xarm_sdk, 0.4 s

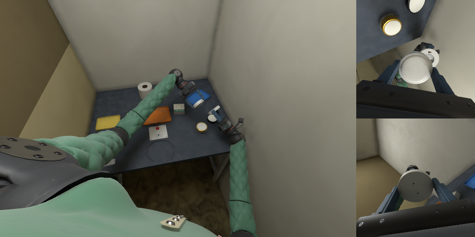R 783 114 192, 35 84 42, 79 -2 -61, 77. L 791 228 209, -25 -84 -49, 48 -55 69, 74. Camera 133 39 870, 57 28 -77, 44 -90 0
right.set_servo_cartesian([783.3, 114.2, 192.3, -55.7, -42.0, -47.2])
right.set_gripper_position(595)
left.set_servo_cartesian([790.6, 227.8, 209.4, 125.4, 32.8, 4.1])
left.set_gripper_position(570)

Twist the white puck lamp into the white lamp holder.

right.set_servo_cartesian([784.0, 114.1, 191.7, -50.7, -48.7, -54.0])
right.set_gripper_position(487)
left.set_servo_cartesian([797.0, 195.5, 212.0, 132.3, 41.6, 13.1])
left.set_gripper_position(463)
